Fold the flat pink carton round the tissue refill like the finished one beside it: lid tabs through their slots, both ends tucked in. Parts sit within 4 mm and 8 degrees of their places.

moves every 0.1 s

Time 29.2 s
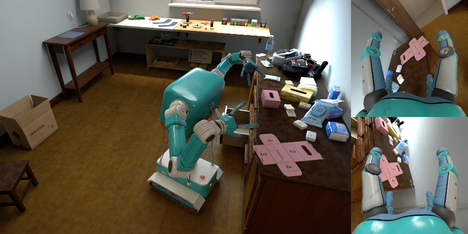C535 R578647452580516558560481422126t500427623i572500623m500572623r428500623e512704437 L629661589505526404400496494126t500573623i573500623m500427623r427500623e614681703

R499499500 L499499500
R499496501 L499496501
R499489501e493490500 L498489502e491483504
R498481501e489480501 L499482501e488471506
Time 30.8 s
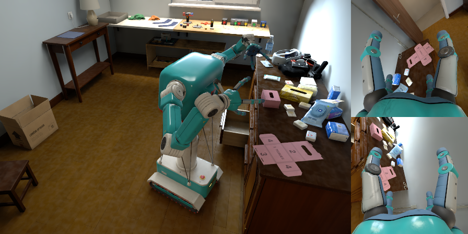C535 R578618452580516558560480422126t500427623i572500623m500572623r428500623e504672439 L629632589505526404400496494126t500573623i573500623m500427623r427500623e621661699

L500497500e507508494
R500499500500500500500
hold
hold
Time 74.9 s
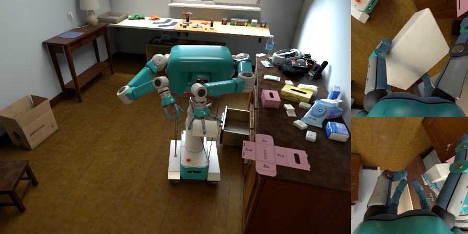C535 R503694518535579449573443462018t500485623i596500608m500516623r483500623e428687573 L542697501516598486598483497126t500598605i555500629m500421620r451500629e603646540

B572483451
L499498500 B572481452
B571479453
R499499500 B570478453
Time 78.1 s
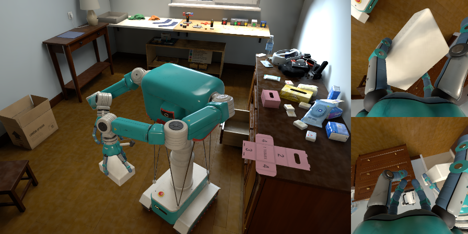C535 R418695468501579439539443427018t500485623i596500608m500516623r483500623e385687556 L441697431506598479580483442126t500598605i555500629m500421620r451500629e508646427

R501498501 B501501525
B501502528
L501498500 B500503533
B500504538
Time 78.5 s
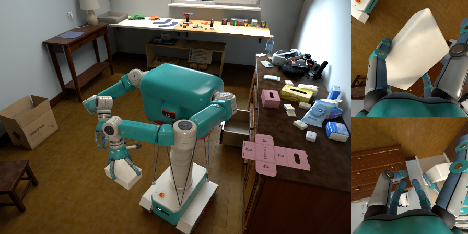C535 R423694459506579439545443431018t500485623i596500608m500516623r483500623e383687545 L450697425508598480585483450126t500598605i555500629m500421620r451500629e516646427

B500505543
R501499500 B499507547
L501499500 B499509552
B499510557
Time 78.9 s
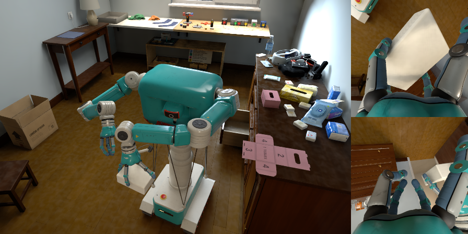C535 R434694448515579440555443439018t500485623i596500608m500516623r483500623e382687527 L465697418510598481591483463126t500598605i555500629m500421620r451500629e530646428

L501499499 B499512560
B499514564
R501498500 B498517566
B497519567
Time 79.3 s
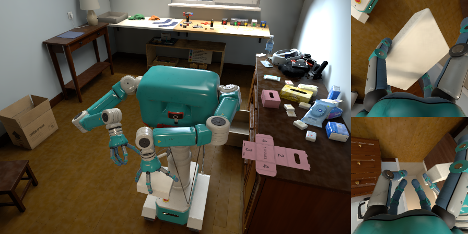C535 R451694433526579445566443451018t500485623i596500608m500516623r483500623e384687501 L487697410514598483597483481126t500598605i555500629m500421620r451500629e549646433

R500499500 B497522571
B497524577
L501499499 B498527580
B499530583
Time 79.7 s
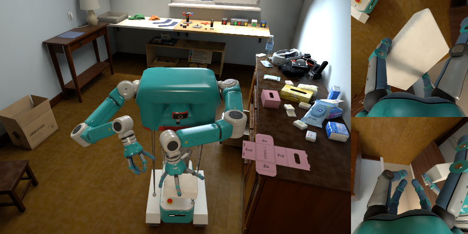C535 R474694422539579452576443468018t500485623i596500608m500516623r483500623e392687474 L515697408518598487598483504126t500598605i555500629m500421620r451500629e568646444

R501498500 L501499500 B500533582
B501536580
R500499501 B502539584
B504542582
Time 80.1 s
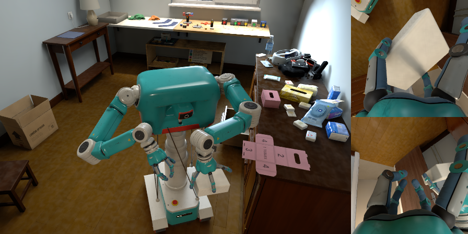C535 R504694415550579464582443489018t500485623i596500608m500516623r483500623e411687444 L547697413520598492594483531126t500598605i555500629m500421620r451500629e588646462

L501499500 B505544574
B505548564
B504551560
B503554559
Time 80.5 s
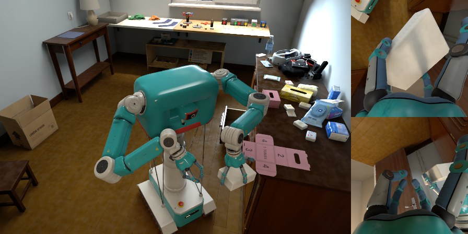C535 R534694414558579479582443511018t500485623i596500608m500516623r483500623e438687417 L576697423522598498582483554126t500598605i555500629m500421620r451500629e603646482

B503557559
B503559558
B502562557
B502565554
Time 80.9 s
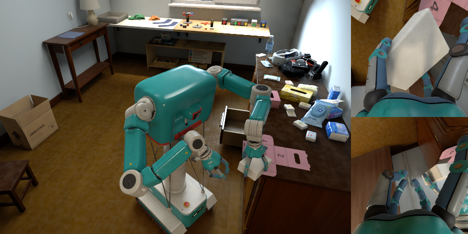C535 R561694420561579493577443530018t500485623i596500608m500516623r483500623e467687399 L600697439522598503567483572126t500598605i555500629m500421620r451500629e612646503

B502568550
R500499500 B501570548
B500573546
B500575541
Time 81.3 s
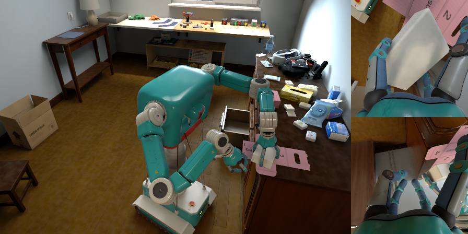C535 R583694430561579506569443545018t500485623i596500608m500516623r483500623e496687390 L617697456521598507551483584126t500598605i555500629m500421620r451500629e616646521

B500578537
B500580533
B500582529
B499584524
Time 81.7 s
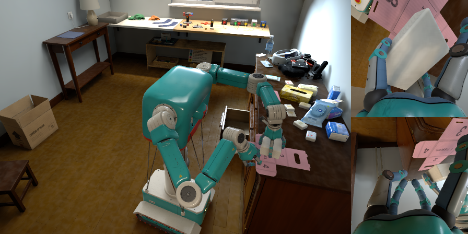C535 R599694440560579515561443555018t500485623i596500608m500516623r483500623e520687387 L629697471519598511537483591126t500598605i555500629m500421620r451500629e617646536

B498586519
B498588514
B498590510
B497591505
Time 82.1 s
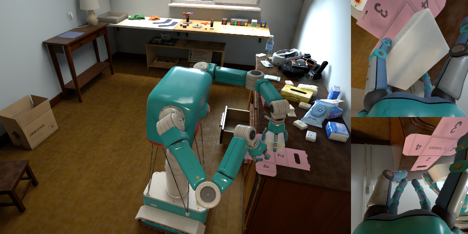C535 R609695447557579522555443561018t500485623i596500608m500516623r483500623e537687386 L636697481518598513527483595126t500598605i555500629m500421620r451500629e617646546

L499498500 B497592499
R497498500 B496594494
R498498500 B496594490
hold
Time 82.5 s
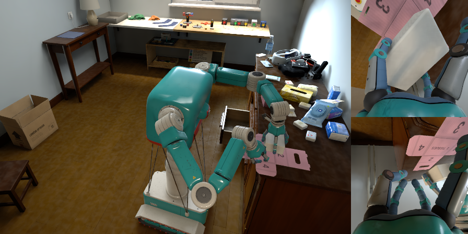C535 R605695443558579519557443559018t500485623i596500608m500516623r483500623e533687386 L633697476519598512531483593126t500598605i555500629m500421620r451500629e618646543

hold
hold
R501499501
hold
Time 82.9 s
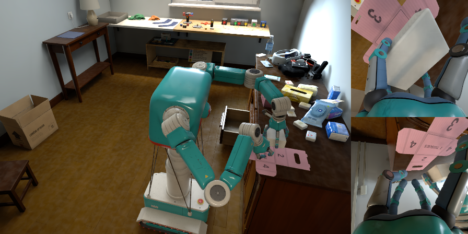C535 R613695450557579523553443563018t500485623i596500608m500516623r483500623e544687387 L639698485517598513524483596126t500598605i555500629m500421620r451500629e617646550

R497498498
L495496499
hold
L503500503
